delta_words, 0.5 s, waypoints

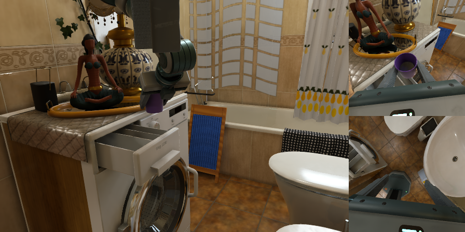R -25 -1 299, 0 100 0, 26 0 -97, 128. L -76 190 776, -31 59 74, 92 0 39, 60. Camera 1100, -1 29 96, 100 4 0

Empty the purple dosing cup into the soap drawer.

R down 1 near 1 tipaway 0 L left 35 down 34 near 76 tipaway 0 close 17
